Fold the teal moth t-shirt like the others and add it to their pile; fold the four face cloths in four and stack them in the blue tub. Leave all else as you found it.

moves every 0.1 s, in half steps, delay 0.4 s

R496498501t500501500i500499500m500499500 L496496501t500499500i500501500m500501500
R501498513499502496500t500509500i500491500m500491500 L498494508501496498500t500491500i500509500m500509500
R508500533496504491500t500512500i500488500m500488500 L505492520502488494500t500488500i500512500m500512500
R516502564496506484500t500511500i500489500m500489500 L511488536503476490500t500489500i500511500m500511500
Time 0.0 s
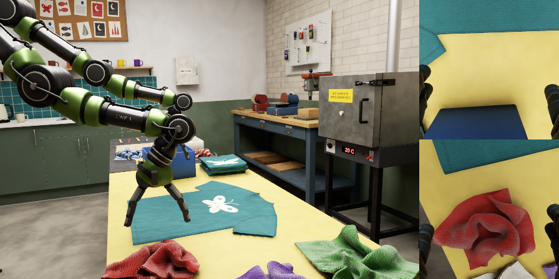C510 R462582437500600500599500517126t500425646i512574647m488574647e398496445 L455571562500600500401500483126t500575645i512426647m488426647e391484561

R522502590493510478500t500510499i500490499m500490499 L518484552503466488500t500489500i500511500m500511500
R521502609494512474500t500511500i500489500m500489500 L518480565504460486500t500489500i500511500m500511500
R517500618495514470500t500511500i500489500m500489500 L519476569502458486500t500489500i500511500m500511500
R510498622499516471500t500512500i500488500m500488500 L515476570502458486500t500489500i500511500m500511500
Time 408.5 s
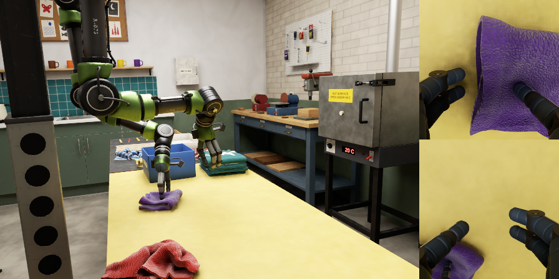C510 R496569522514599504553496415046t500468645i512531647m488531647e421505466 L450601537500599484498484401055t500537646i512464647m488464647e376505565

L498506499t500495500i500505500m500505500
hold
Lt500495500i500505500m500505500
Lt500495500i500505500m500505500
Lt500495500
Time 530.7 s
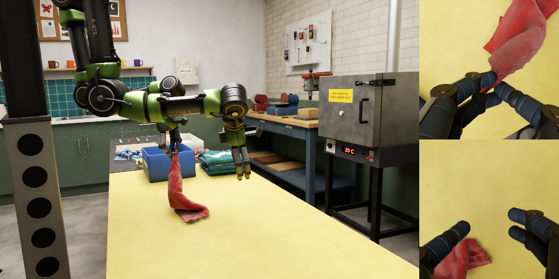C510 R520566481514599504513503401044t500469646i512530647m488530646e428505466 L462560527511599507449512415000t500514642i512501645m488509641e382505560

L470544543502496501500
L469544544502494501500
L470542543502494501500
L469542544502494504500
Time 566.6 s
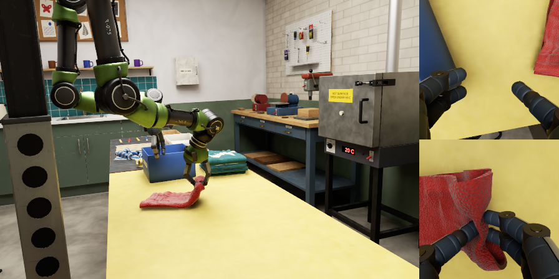C510 R486588526514599505599486492002t500482643i512502646m488501646e430505468 L443569572510600503494503400052t500535646i512466647m488466646e358504556

R488490499
hold
hold
hold
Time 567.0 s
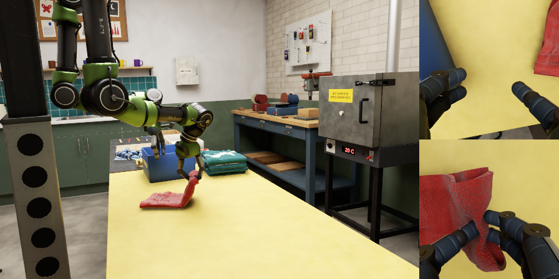C510 R482583526520598506598480493002t500482643i512502646m488501646e425505464 L442569572510600503494503400052t500535646i512466647m488466646e358504556

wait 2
R490498500
R480496501499500497500
R468496500
R460494499499500494500
R456494501
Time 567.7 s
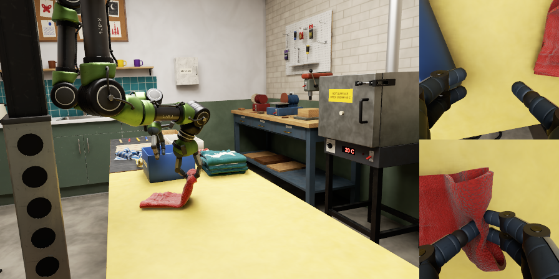C510 R481582526521597507598479494002t500482643i512502646m488501646e425505463 L443569572510600503494503400052t500535646i512466647m488466646e358504556

R454494500501502496500
R454494500501502496500
R454496500
R453498501498500496500
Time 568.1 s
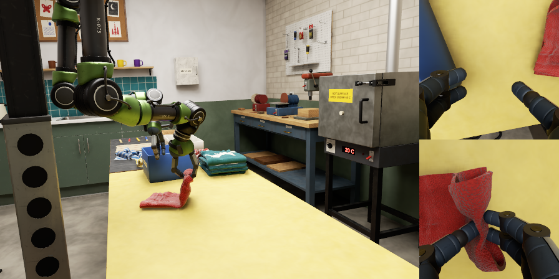C510 R477581526523597506597478494002t500482643i512502646m488501646e423505461 L443569572510600503494503400052t500535646i512466647m488466646e358504556

R453504501498500496500
R456510501498500496500
R458516500498500496500
R460522499498500496500
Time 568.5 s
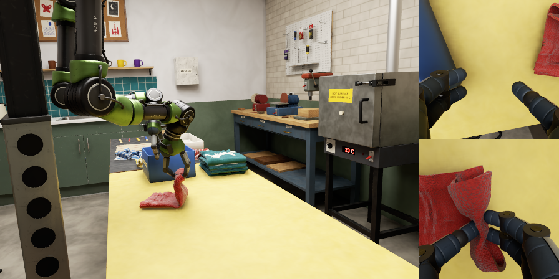C510 R468580526525597506597475493002t500482643i512502646m488501646e419504455 L442569572510600503494503400052t500535646i512466647m488466646e358504556

R460524499498502496500
R462526498498502496500
R464528499498502496500
R466530501496500495500
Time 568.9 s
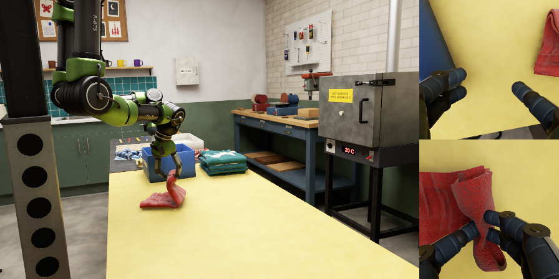C510 R461582527528596504596472493002t500482643i512502646m488501646e419504451 L442569572510600503494503400052t500535646i512466647m488466646e358504556

R467532502497502493500
R470534501497502491500
R473536501498502489500
R477534499498502489500
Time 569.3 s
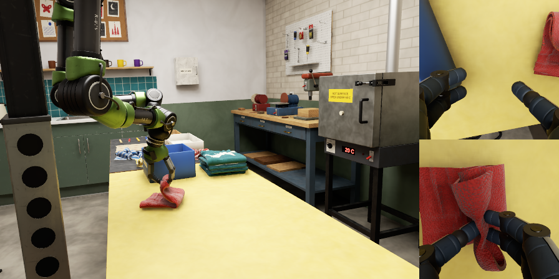C510 R455587526530595502595470492002t500482643i512502646m488501646e420503449 L442569572510600503494503400052t500535646i512466647m488466646e358504556

R478530500498502489500
R483524500t500521491
R486518500499500494500
hold
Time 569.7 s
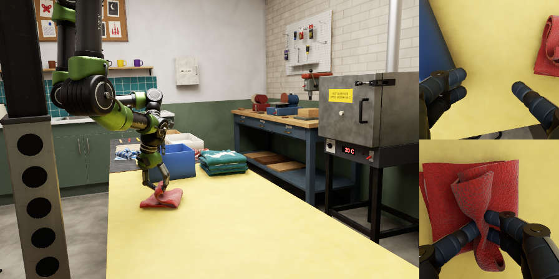C510 R450593527536593500593464492002t500482643i512502646m488501646e423504449 L442569572510600503494503400052t500535646i512466647m488466646e358504556

hold
hold
R497500498i500482490
R494500498t500513495i500492494m500492494
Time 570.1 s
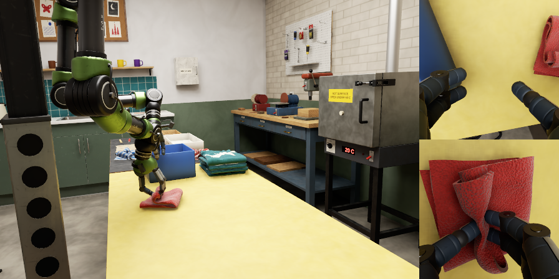C510 R447597527540592499591460492002t500483643i512502646m488501646e424504449 L442569572510600503494503400052t500535646i512466647m488466646e358504556

R491500499t500498500i500512499m500513499
R490500500t500488502i500523500m500526500
R490498500498500499500t500485503i500523501m500526501
R490498500t500486503i500522501m500522501
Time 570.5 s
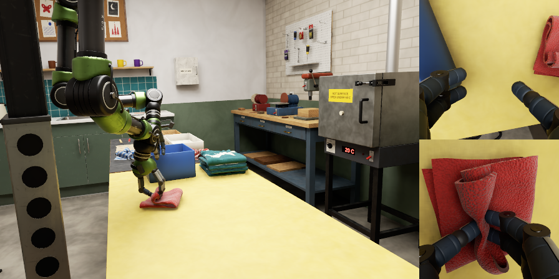C510 R447597527540592499591460492003t500483643i512503646m488502646e424504449 L442569572510600503494503400052t500535646i512466647m488466646e358504556

Rt500494501i500511500m500510500
R491498499t500499500i500504500m500503500
R491498499
R488500499
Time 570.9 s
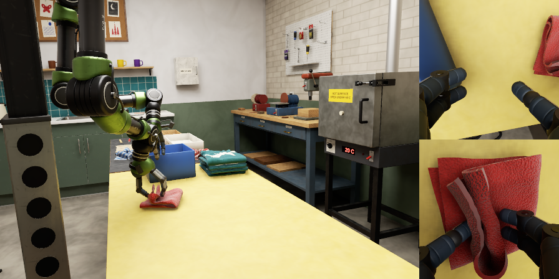C510 R446597527540591498591460492035t500472645i512523647m488524646e425504449 L442569572510600503494503400052t500535646i512466647m488466646e358504556

R490500500
R490500500
R490498500
R490498500
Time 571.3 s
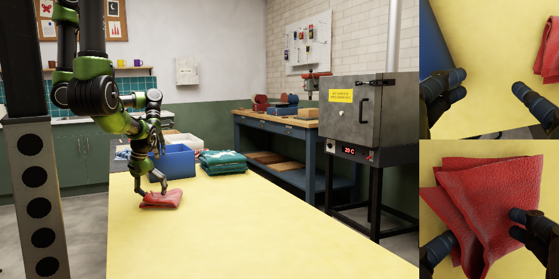C510 R444597527541591498591459492045t500469645i512530647m488530646e425504449 L442569572510600503494503400052t500535646i512466647m488466646e358504556

R484498499
R478496500502500501500
R471496500
R470496501501500503500
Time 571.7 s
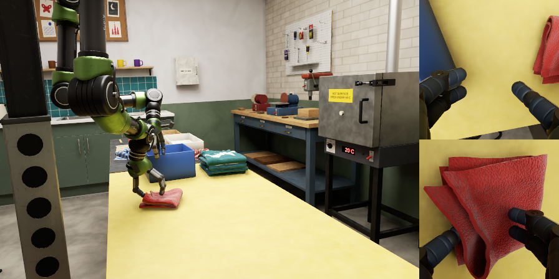C510 R443597527541591498591459492044t500469645i512530647m488530646e426504449 L442569572510600503494503400052t500535646i512466647m488466646e358504556

R470496501
R470494501501500503500
R470494501501500503500
R470494501501500506500
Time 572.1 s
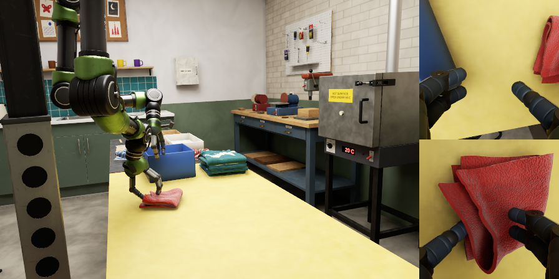C510 R439597527540592498591460492044t500469645i512530647m488530646e427503448 L442569572510600503494503400052t500535646i512466647m488466646e358504556

R470494501500500507500
R470494501
R470494501501498506500
R473490501501498506500
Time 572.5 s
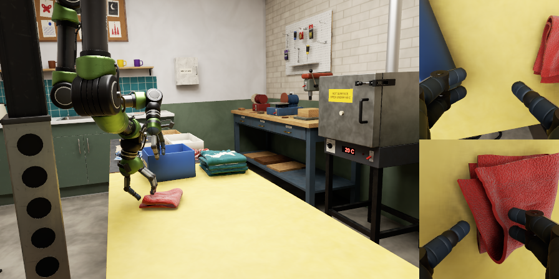C510 R434596527539592498592461492044t500469645i512530647m488530646e428503448 L442569572510600503494503400052t500535646i512466647m488466646e358504556

R480478498500498507500
R488462496500500507500
R495440497502500508500
R503426492502500511500
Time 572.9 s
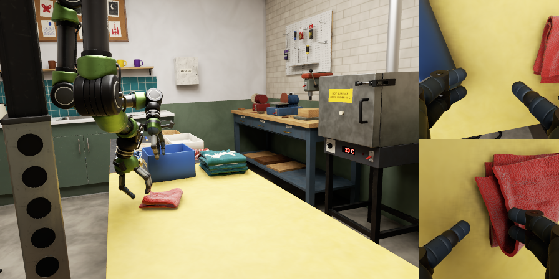C510 R429595528536593499593464492044t500469645i512530647m488530646e429503447 L442569572510600503494503400052t500535646i512466647m488466646e358504556

R523424484505504511500
R546436476508512510500
R565450469509518508500
R575460465508520506500
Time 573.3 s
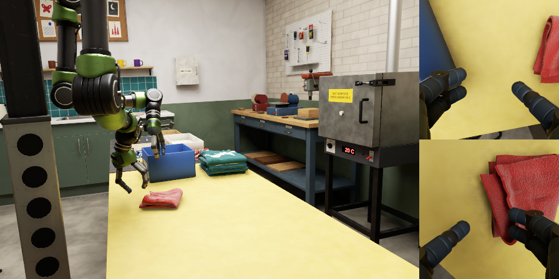C510 R427588527531595499595469492044t500469645i512530647m488530646e429503445 L442569572510600503494503400052t500535646i512466647m488466646e358504556

R580466465507522505500
R582470466508522503500
R582474466508520503500
R584478466508518503500
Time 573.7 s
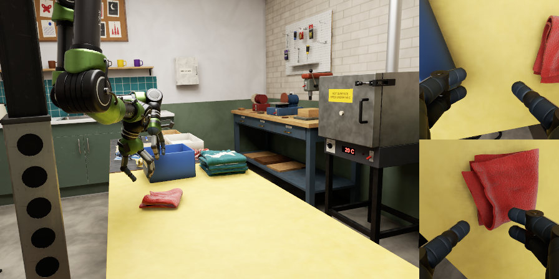C510 R437576523524597502596476483044t500469645i512530647m488530646e421500437 L442569572510600503494503400052t500535646i512466647m488466646e358504556

R586484467506520502500
R586490467506520502500
R586494470506522499500
R588498471506520499500
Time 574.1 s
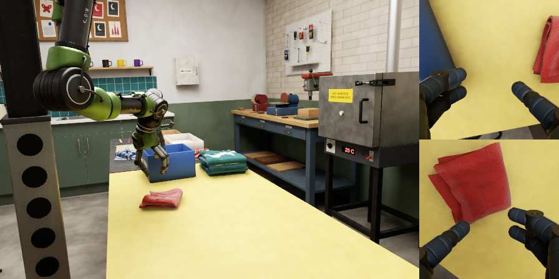C510 R451572517522597504594480471044t500469645i512530647m488530646e410499438 L442569572510600503494503400052t500535646i512466647m488466646e358504556

R588500471506520499500
R588500468506520499500
R589500469506520499500
R586502470504520498500
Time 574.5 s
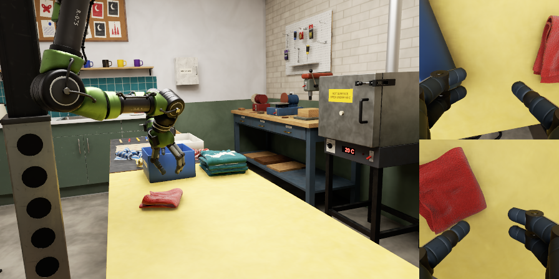C510 R466570512521598505589483459044t500469645i512530647m488530646e405500446 L442569572510600503494503400052t500535646i512466647m488466646e358504556

R588502471504520498500
R588500471504520501500
R588500471504520501500
R586500470504518501500
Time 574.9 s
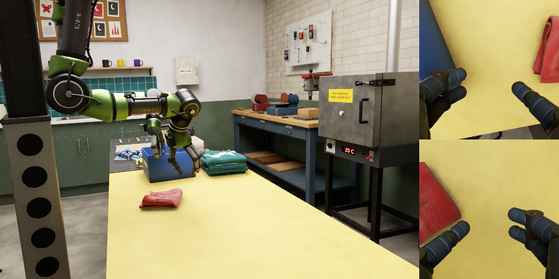C510 R479571508522597506585484450044t500469645i512530647m488530646e406502454 L442569572510600503494503400052t500535646i512466647m488466646e358504556

R580502472506518499500
R570500476504516498500
R554500481503512499500
R539498486501508498500
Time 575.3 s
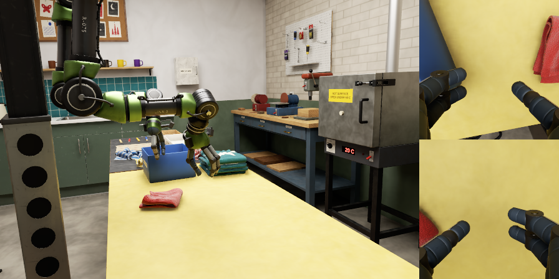C510 R494571503522597507578486439044t500469645i512530647m488530646e413504461 L442569572510600503494503400052t500535646i512466647m488466646e358504556

R521498490
hold
R501498498500502500500
hold
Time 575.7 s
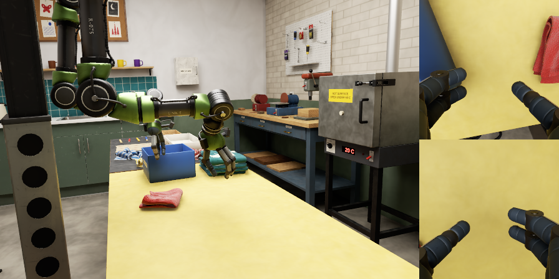C510 R507571499523597507573488432044t500469645i512530647m488530646e423505465 L443569572510600503494503400052t500535646i512466647m488466646e358504556

hold
R498500499
hold
hold
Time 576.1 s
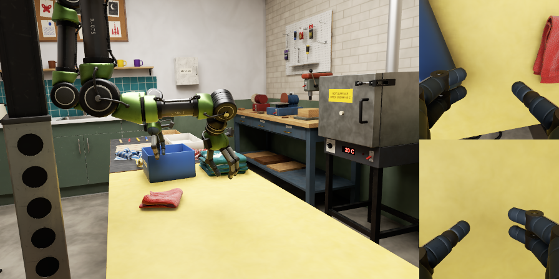C510 R508571498523597507572488431044t500469645i512530647m488530646e424505466 L443569572510600503494503400052t500535646i512466647m488466646e358504556

R496500499
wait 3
L501506488t500501500i500499500m500498500
L506514477499500502500
L509524462495498504500
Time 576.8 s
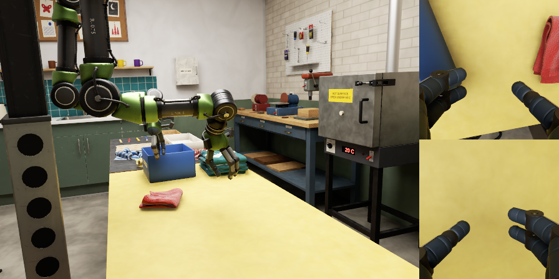C510 R508572498523597507572488431044t500469645i512530647m488530646e424505466 L443569572510600503494503400052t500535646i512466647m488466646e358504556

L513530453494498505500
L513534446492498504500
L515536443492498504500
L515538443492498504500
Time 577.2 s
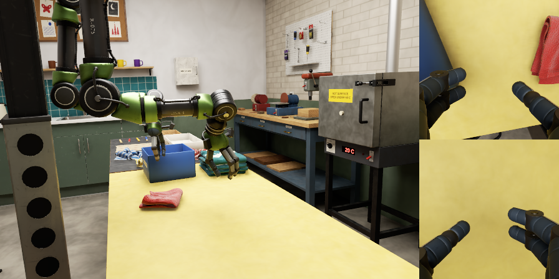C510 R508571498523597507572488431044t500469645i512530647m488530646e424505466 L444571569509600502495502400054t500536646i512465647m488465646e359504557

L515538443491498506500
L514538444491500506500
L513538446491500506500
L513540446492498504500
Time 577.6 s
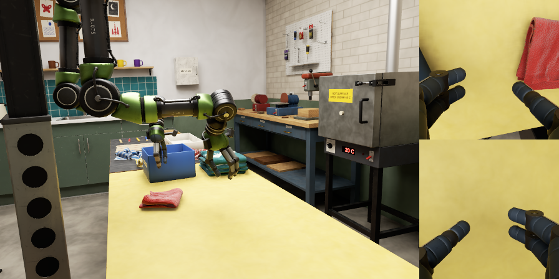C510 R508572498523597507572488431044t500469645i512530647m488530646e424505466 L446577560505600498496498400054t500536646i512465647m488465646e362505560

L512544447492498504500
L510550454491498503500
L507554461489500502500
L504552469490500500500
